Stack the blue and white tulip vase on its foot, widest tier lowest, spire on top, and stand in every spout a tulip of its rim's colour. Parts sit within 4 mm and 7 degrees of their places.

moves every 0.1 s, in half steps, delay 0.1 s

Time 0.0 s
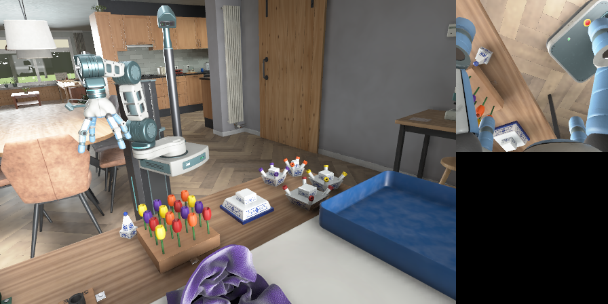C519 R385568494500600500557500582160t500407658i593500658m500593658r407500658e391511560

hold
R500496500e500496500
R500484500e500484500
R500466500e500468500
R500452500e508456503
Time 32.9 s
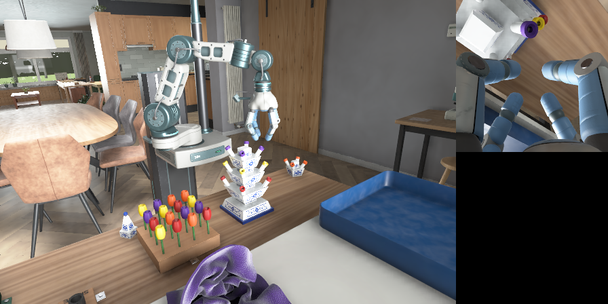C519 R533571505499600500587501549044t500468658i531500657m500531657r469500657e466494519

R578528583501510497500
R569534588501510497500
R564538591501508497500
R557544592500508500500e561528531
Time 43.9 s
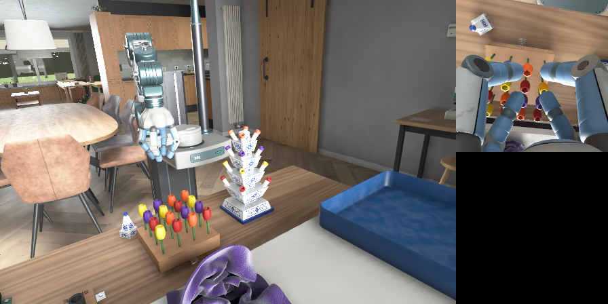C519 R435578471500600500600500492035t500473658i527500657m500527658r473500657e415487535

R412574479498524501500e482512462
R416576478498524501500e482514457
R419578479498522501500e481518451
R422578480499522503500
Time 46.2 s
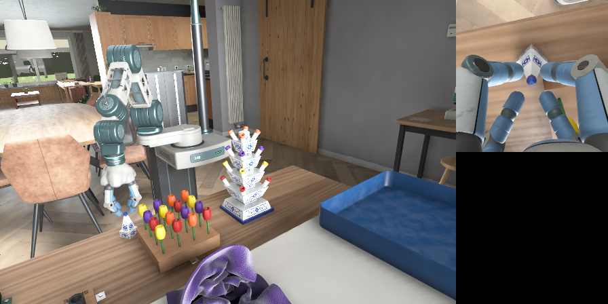C519 R407619456500600501593500464035t500473658i527500657m500527658r473500657e409500505

R500558500
R501546502t500505500i495500500m500494500r504500500
R500528500t500505500i495500500m500494500r504500500
Rt500505500i495500500m500494500r504500500
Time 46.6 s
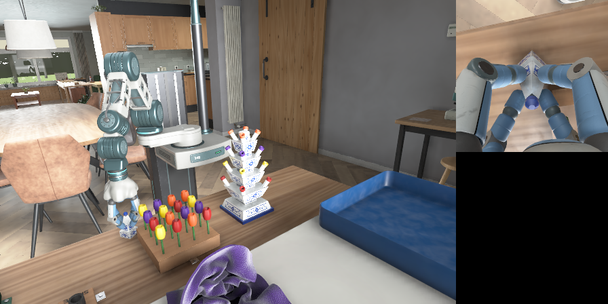C519 R407629456500600500593500464023t500479658i521500657m500521658r477500657e409505498

R500500500t500501500i495500500m500494500r504500500
Ri500500499m500499499r504500500
Ri501500499r504500500
Rt500506498i493500497m500492497r504500498
Rt500511495i484500493m500483493r511500494
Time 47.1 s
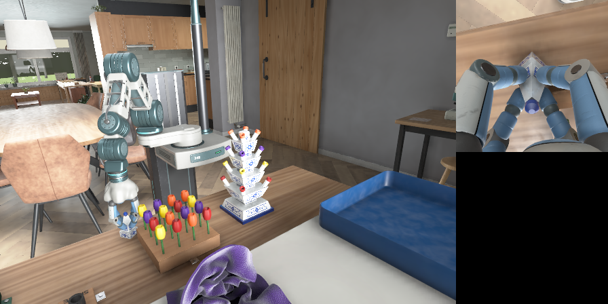C519 R407629456500600500593500464020t500480658i521500657m500519658r481500658e409505498

R500486500t500512494i481500491m500481491r514500492
R500462500i483500492
R511434503500502500500e503468548
R524410508500506500500
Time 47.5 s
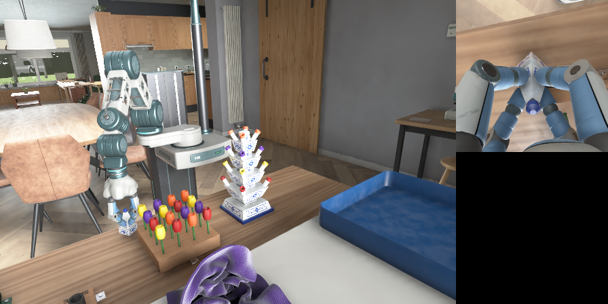C519 R408622457500600500593500464017t500481657i519500657m500518658r482500657e409501503

R539400514500508500500t500512494i481500490m500479489r516500491
R551402516500510500500t500514493i479500489m500477487r518500490
R561404518502510499500t500515493i477500488m501475486r520500489
R562406519502510499500
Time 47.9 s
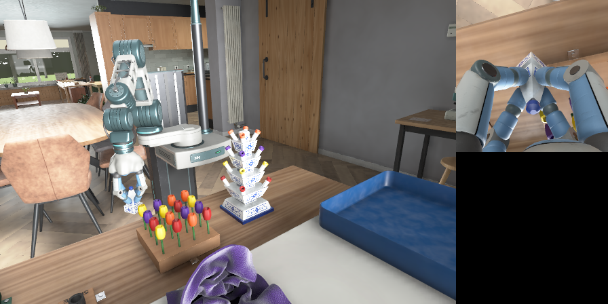C519 R417601460500600499591500458017t500482657i518500657m500518658r482500657e413492517

R565408520502510499500
R568410521502512499500t500515492i477500487m501476486
R570410522502512499500
R573414523502512499500
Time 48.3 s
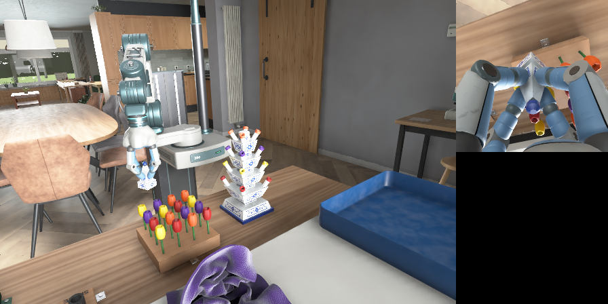C519 R431582464500600499587500450017t500482657i518500657m500518658r482500657e416487529

R575416522502512499500
R577418523502514499500
R581422525502514499500
R585426525500514500500
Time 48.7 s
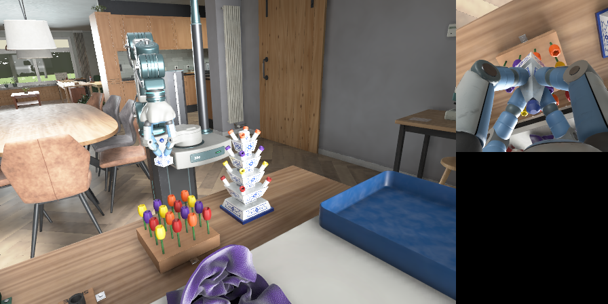C519 R444567468500600499582500443017t500482657i518500657m500518658r482500657e417486534

R588430526500514500500
R591436527502514499500
R595442529502516499500
R599448529502516499500m501475486
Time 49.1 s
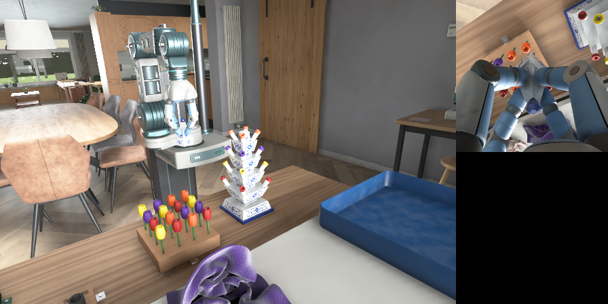C519 R465552475500600499575500434017t500482657i518500657m500518658r482500657e421486533

R602456530502516499500m501475486
R603464532500516500500m501475486
R604474531500516500500m501475486
R608482534500516500500m501475486
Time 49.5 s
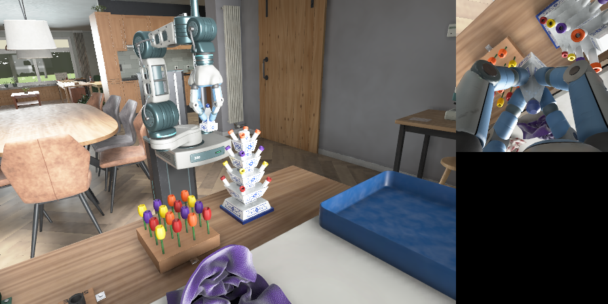C519 R486544481500600500567500426017t500482657i518500657m500518658r482500657e430486527

R608488534500516500500m501475486
R606496535500516500500m501475486e566504467
R586510527500514500500m502475486
R551530516m502475486
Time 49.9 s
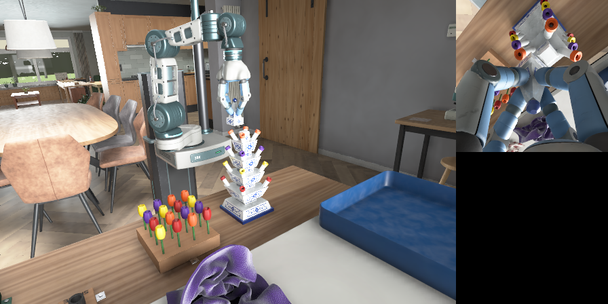C519 R507544488499600500558501419017t500482657i518500657m500518658r482500657e444487521

R524530508499504498500m502475486
R508516503t500514493m502475486
R500502500m502475486
Rm502475486
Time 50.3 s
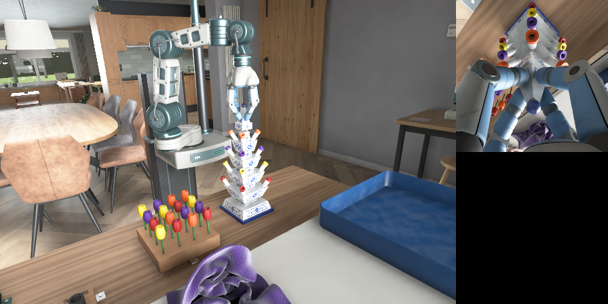C519 R510548489500600500556500417017t500482657i518500657m500518658r482500657e445487520

Rm502475486
Rm502475486
Rm502475486
Rm502475486
R498500501m502475486
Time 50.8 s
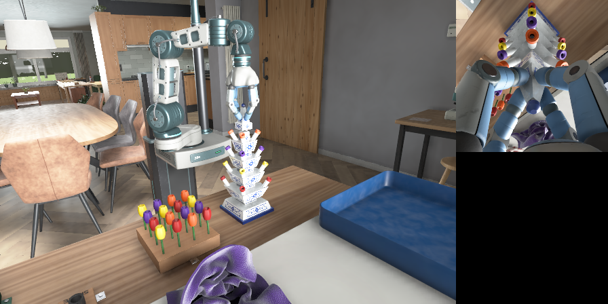C519 R510548489500600500557500418017t500482657i518500657m500518658r482500657e445487520

Rm502475486
Rm502475486
Rm502475486
Rm502475486
R500500500m502475486
R499506498499500498500m502475486
R497514499m502475486
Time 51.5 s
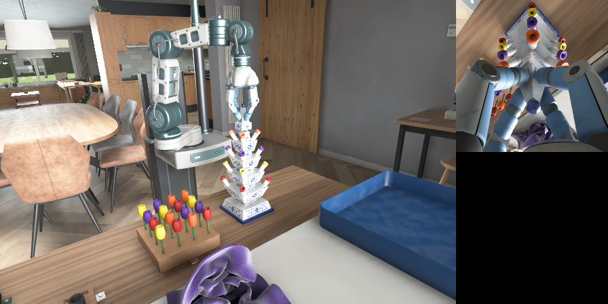C519 R510548489501600500557499418017t500482657i518500657m500518658r482500657e445487520

R497518499499500498500m502475486
R500518500m502475486
R500518500m503475486
R500514500m503475486
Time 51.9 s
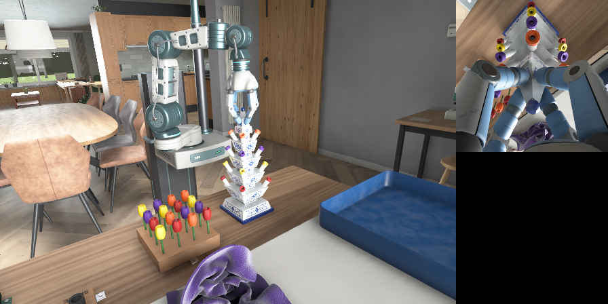C519 R510552489501600499557499418017t500482657i518500657m500518658r482500657e444487520

R500508500m503475486
Rt501514493m503475486
Rt501514493m503475486
Rt501514493m503475486
Rt501514493m503475486
Rt500507497i488500494m502487494r510500495
Rt500501500i499500500m500500499r499500500
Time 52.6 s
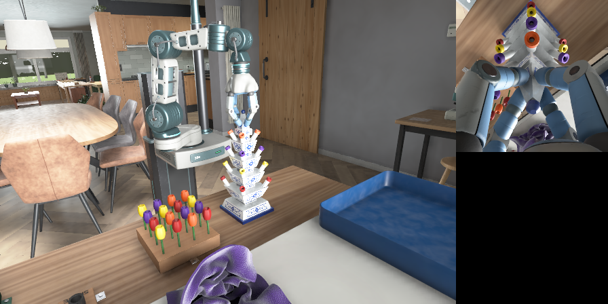C519 R510553489501600499557499418017t500481657i519500657m500518658r482500657e444487520

Rt500498500i502500500m500502500r498500500
Rt500496500i504500500m500504500r496500500
Rt500492499i508500499m500509499r492500499
Rr492500500
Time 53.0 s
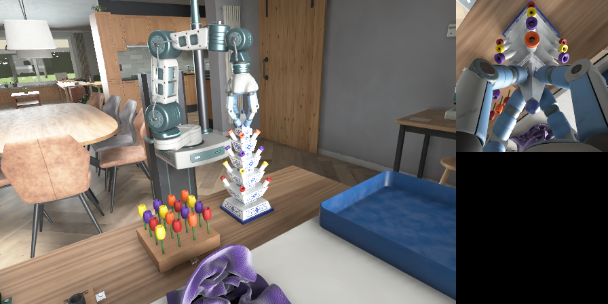C519 R510553489501600499557499418027t500476657i523500657m500523658r477500657e444487520

Rt500496500m500505500r496500501
Rm500501500
hold
R500498500i500500501
R498484501500500496500
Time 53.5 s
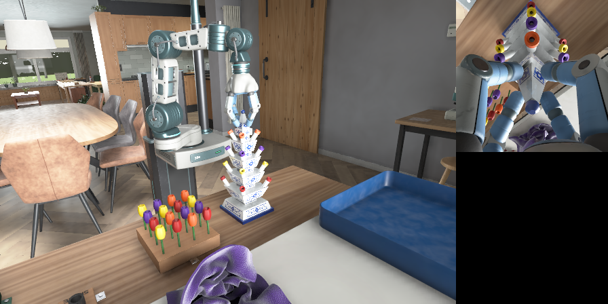C519 R510553489501600499557499418036t500472657i528500657m500528658r473500658e444487520

R498462501498500488500
R495446498497500481500t500499500i501500500m500501500r498500500
R491440496496502480500
R490440494499502480500
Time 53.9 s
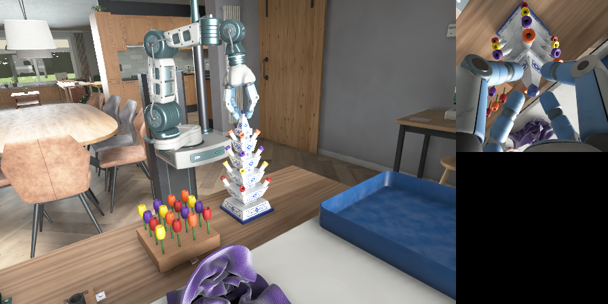C519 R509543488512599497555491417037t500472657i528500658m500528658r472500658e438487523

R483450489501504484500
R454488468504514495500
R428526450510524506500
R422552437513528511500
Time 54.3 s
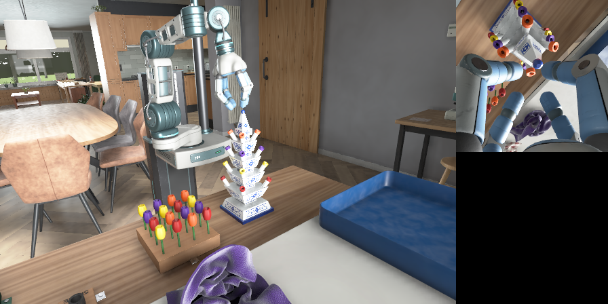C519 R501539483517599498547490412038t500471657i529500658m500529658r471500658e435487521

R434562431514530513500
R450572431512530514500
R463580429508528516500
R470586430507528517500
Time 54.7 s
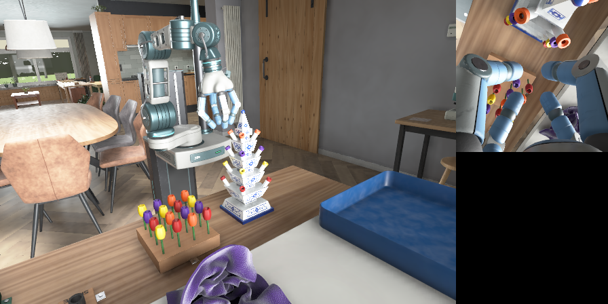C519 R489554469508600504528502404038t500471657i529500658m500529658r471500658e435488516

R477586431506528515500e527526452
R482588431506528515500
R480590432506526515500
R482590431506526515500
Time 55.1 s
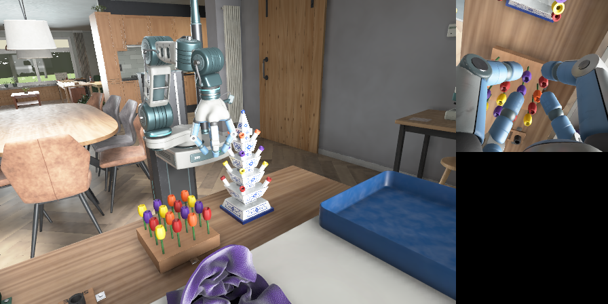C519 R484572455499600509508510401038t500471657i529500658m500529658r471500658e442494504

R483590430505528513500
R483590430503528514500
R483586434503526514500
R486570448504520512500
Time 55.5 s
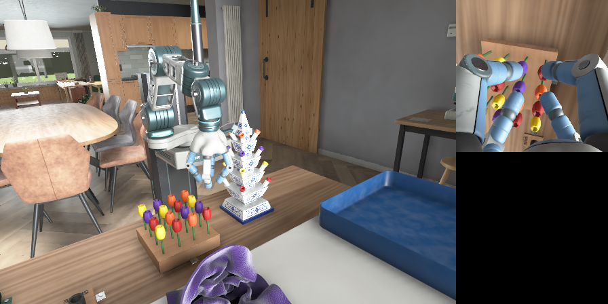C519 R480590441491598515488514402038t500471657i529500658m500529658r471500658e450504490

R491550462502514508500
R496526480500508504500
hold
hold
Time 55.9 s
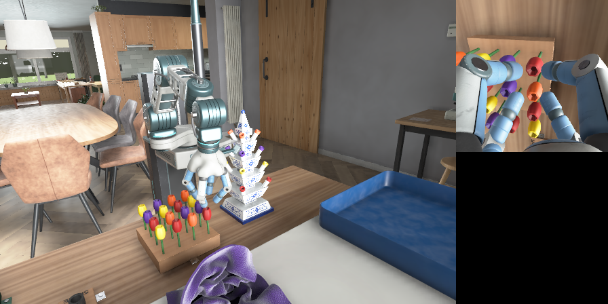C519 R478597435489598518480515403038t500471657i529500658m500529658r471500658e453509484

hold
hold
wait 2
R502500499
hold
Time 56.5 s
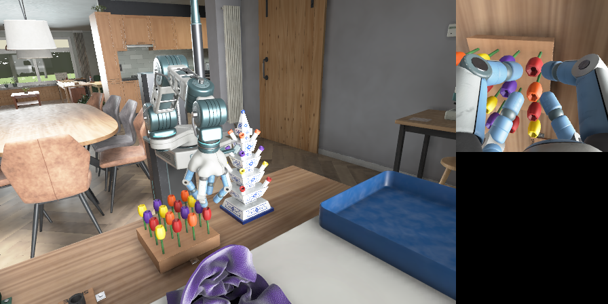C519 R479597436489598517481515403038t500471657i529500658m500529658r471500658e453509484

hold
hold
R498516505
R497534508499500503500e502514499
R497552508
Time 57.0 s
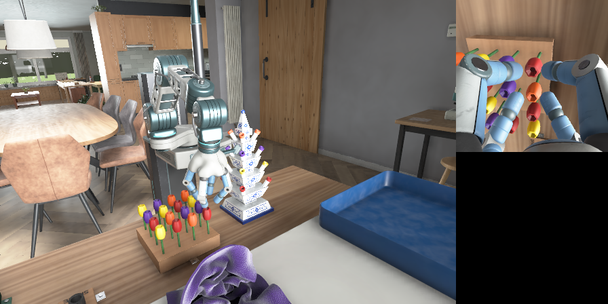C519 R479599436488598517481515403038t500471657i529500658m500529658r471500658e454510484

R496558505t500505500i494500500m500494500r505500500
R496554505
R496544505t500505500i494500500m500494500r505500500
R499524503t500505500i494500500m500494500r506500500
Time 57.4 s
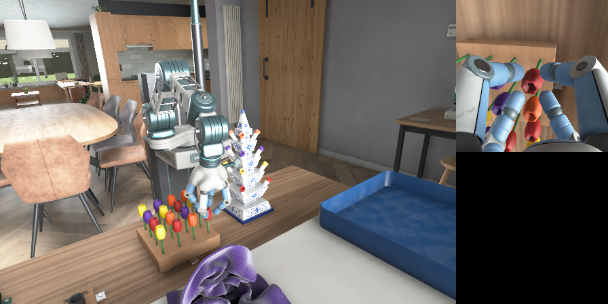C519 R478610437487598517480514403029t500476657i524500658m500524658r475500658e454513482

Rt500505500i494500500m500494500r505500500
Rt500502500i494500500m500499500r506500500
Rt500504498i493500497m500493497r507500497
Rt500511495i484500491m500482491r517500491
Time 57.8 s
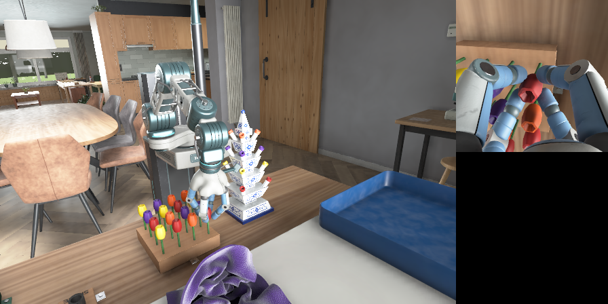C519 R478612437488598517480514403023t500479658i520500659m500521658r479500659e455514482

R500496500t500517491i475500484m500473484r526500484
R500490500t500517491i473500484m500473484r526500484
R498478501i474500484
R498466501
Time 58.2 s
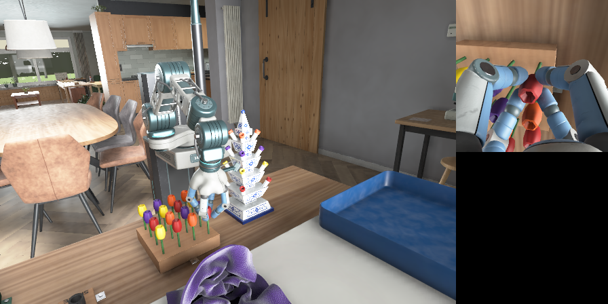C519 R478610437488598516481514403020t500480657i519500657m500519657r480500657e454513482

R501444502
R503420501
R525418505502508504500
R559440514503522510500
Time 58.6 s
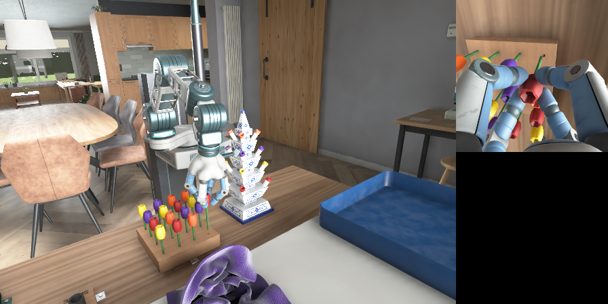C519 R479596438488598517478514403020t500480657i519500657m500520657r480500657e454507486

R590466521503530514500e562512497
R602480526502534517500
R600484531502536517500
R597486535500536518500
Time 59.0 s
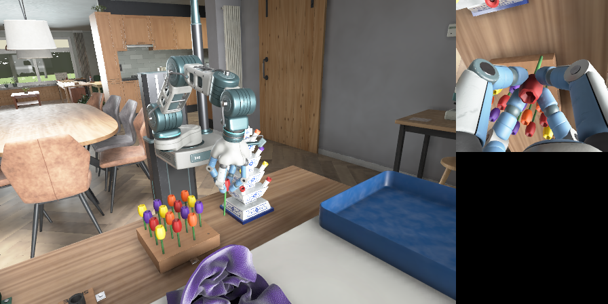C519 R498590443482596522455512411020t500480657i519500657m500519657r480500657e468510485

R596486540499536519500
R593482544496534518500
R590482547496534518500
R589482553495534521500
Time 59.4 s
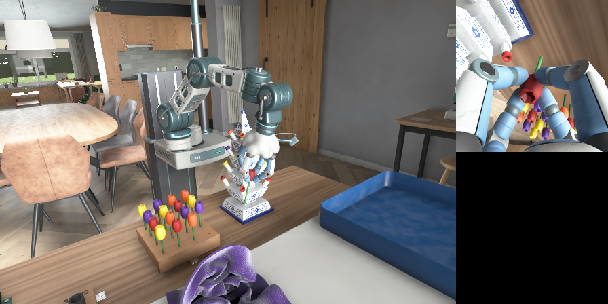C519 R517586452475593526434503425020t500480657i519500657m500519657r480500657e485512486

R586484556493532522500
R579484560492530523500
R576482562490532523500
R576482566489532522500
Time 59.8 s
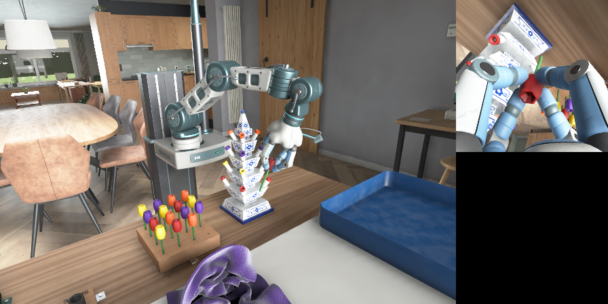C519 R534583464466590527419487443020t500480657i519500657m500519657r480500657e499516490

R570480569487530523500
R564480570487528523500
R550490560488524520500e554504535
R527510547491518514500
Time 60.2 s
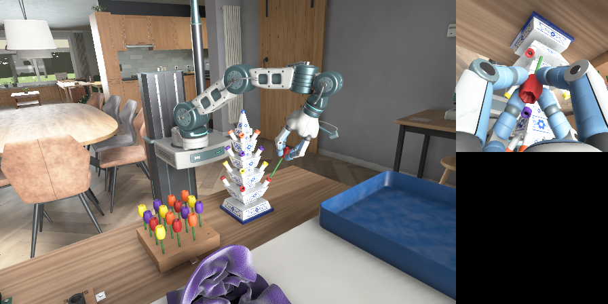C519 R547579478458587526413469462020t500480657i519500657m500519657r480500657e513519498

R507516526495510507500
R498510510
hold
hold
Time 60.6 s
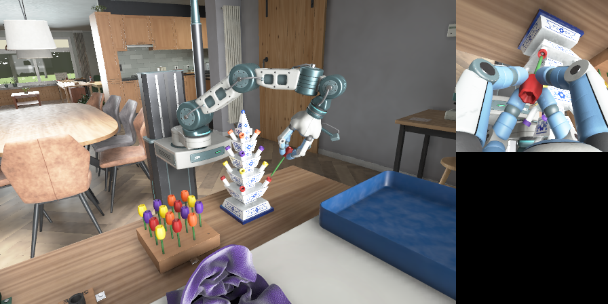C519 R548581482456586526412465466020t500480657i519500657m500519657r480500657e514518500

hold
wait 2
R496508500
R489518501
R483526502
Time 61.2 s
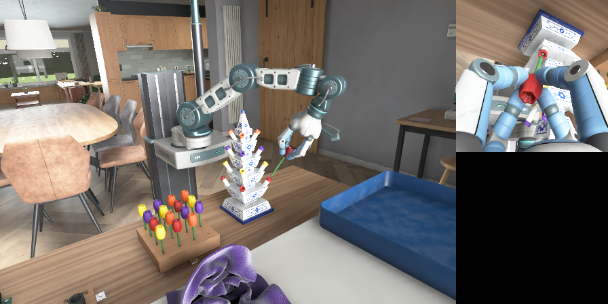C519 R548582482456586526412465466020t500480657i519500657m500519657r480500657e513518500

R480530501498500501500
R480532504
R481528503
R489516501
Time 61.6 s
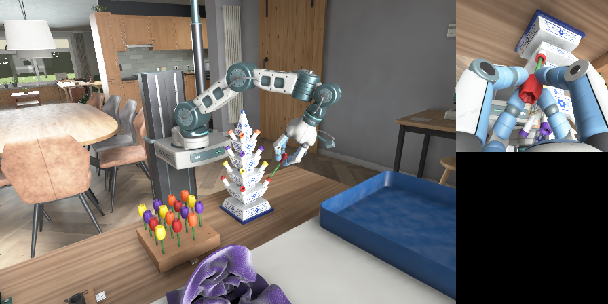C519 R543589482455586526413465466020t500480657i519500657m500519657r480500657e511517500

R496506500
hold
hold
hold
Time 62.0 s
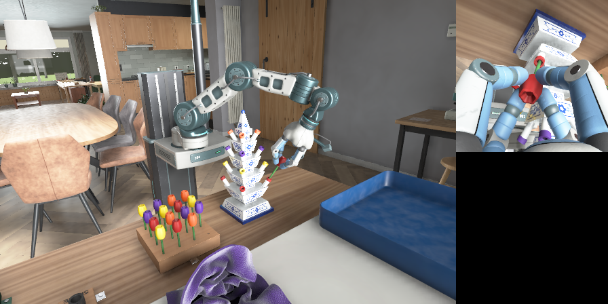C519 R543590482455586526413465466020t500480657i519500657m500520657r480500657e511516500

hold
R499498498
R496498497
R496498497
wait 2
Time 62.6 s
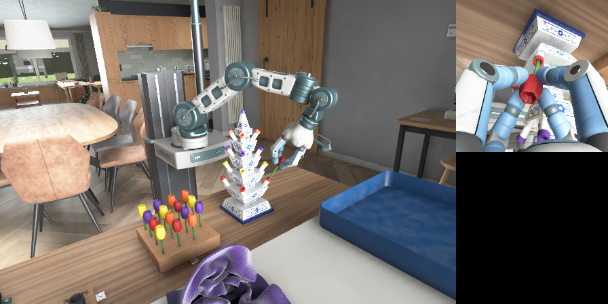C519 R542590482456586526413465466020t500480657i519500657m500520657r480500657e510516500

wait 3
R496500502
hold
Rt500515492i474501484m500473483r525501485
hold
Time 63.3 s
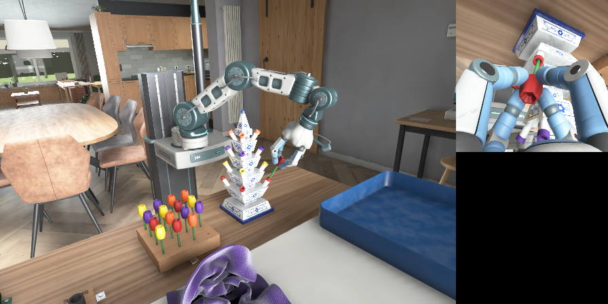C519 R542590482456586526413465466020t500480656i519500657m500520657r480500657e510516500

hold
Rt500508497i486501493m500486493r513501494
Rt500500501i501500500m500501500r500500501
R501498502t500498500i502500500m500502500r498500500
Rt500496500i504500500m500504500r496500500
Rt500493499i507500499m500507499r493500499
Rt500493500
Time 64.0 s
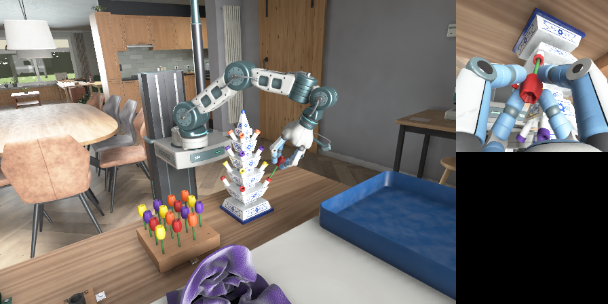C519 R542590482456586526413465466030t500475657i524500657m500524658r475500658e510516500

Rt500496501r496500500
Ri502500500m500502500
hold
hold
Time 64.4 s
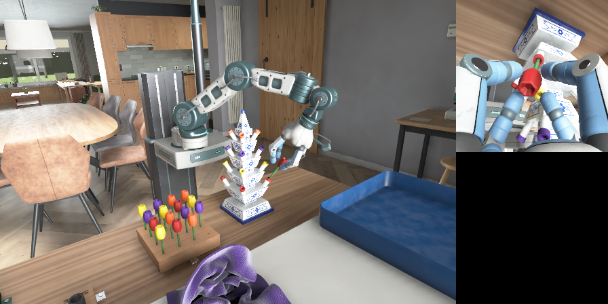C519 R542590482455586526413465466038t500471658i528500657m500528657r472500657e510516500

R507488496
R517468493498500496500
R509456482495502491500
R481454465492506489500
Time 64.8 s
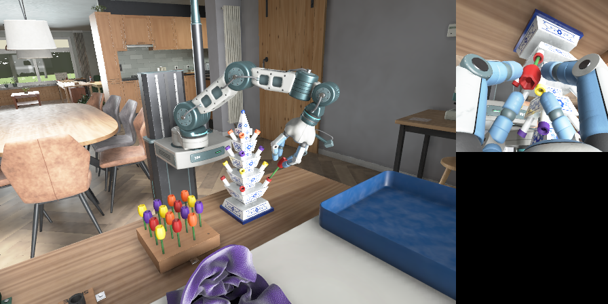C519 R544584481458587524412467467038t500471658i528500657m500528657r472500657e509515499

R446464449491510487500
R419484441491512487500
R406496441493512488500
R400502439493512488500
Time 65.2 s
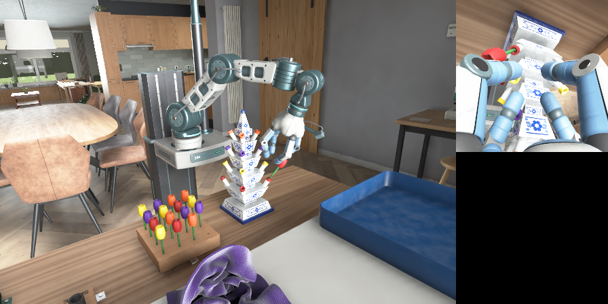C519 R530580469468592521407473476038t500471658i528500657m500528657r472500657e492508495

R402504438492514489500
R400506439492514489500
R399506438493514488500
R400508439493514488500
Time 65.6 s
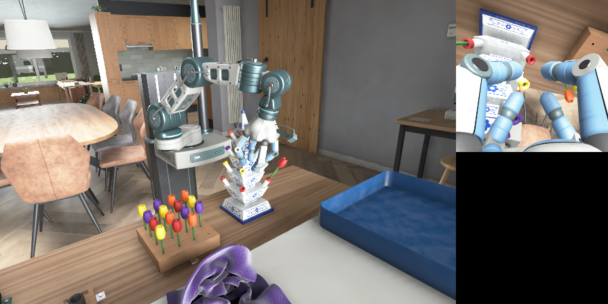C519 R510581457478596519403480486038t500471658i528500657m500528657r472500657e470512490

R400510439493514488500
R400512439494512489500
R402512438494512489500
R403514440493514488500
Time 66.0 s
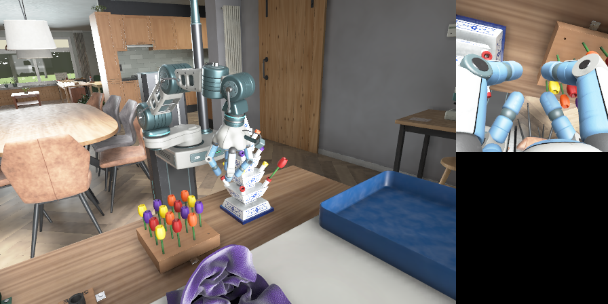C519 R493583446486598516401487495038t500471658i528500657m500528657r472500657e456515489

R403514440493514488500
R401516441493514488500e427514486
R403518440493514488500
R403518440493514488500
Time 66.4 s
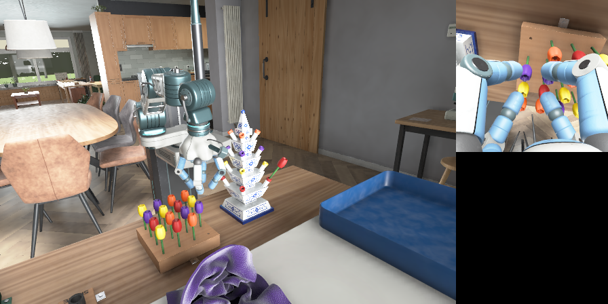C519 R470587432498599512400497507038t500471658i528500657m500528657r472500657e437519486

R404520442493514488500
R406522441496512488500
R414534448496512488500
R433550458495510491500e456538480
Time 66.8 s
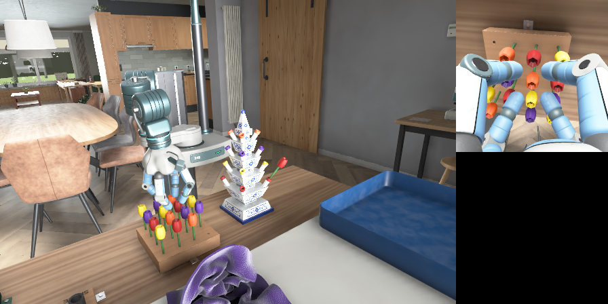C519 R451592420507599509401506516038t500471658i528500657m500528657r472500657e426519481

R457566473495506496500e471552488
R482574487496504497500e487550493
R501572497t500506500i496500501m500496501r505500500
R505562504
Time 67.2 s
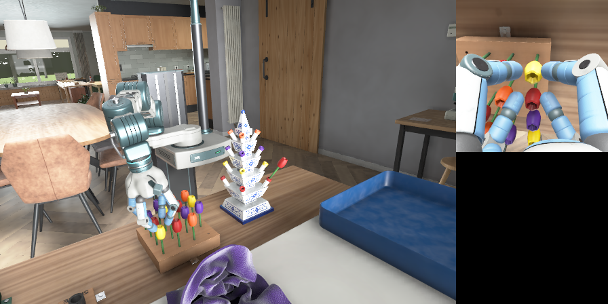C519 R446607416510599507402509519036t500473658i528500657m500528657r472500658e422529480

R502542504t500506500i495500500m500495500r505500500
Rt500506500i494500500m500494500r505500500
R502504499t500506500i494500500m500494500r505500500
Rt500501500i499500500m500494500r505500500
